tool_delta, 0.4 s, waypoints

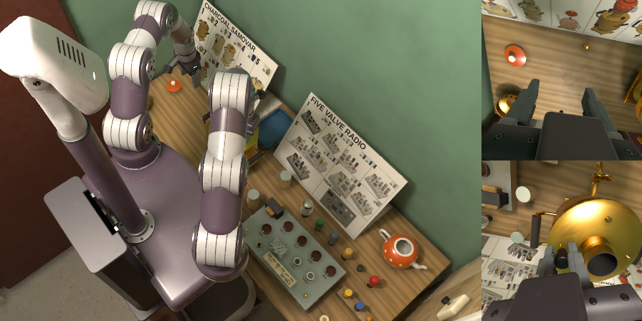R -14 1219 728, 0 100 -1, -87 0 49, 21. L -202 1300 1026, 0 100 1, 62 0 -78, 66. Base. Camera 1483, -1 88 47, 100 2 0

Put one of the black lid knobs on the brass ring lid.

R497498510500500500479 L500500500500500500500 B500500500
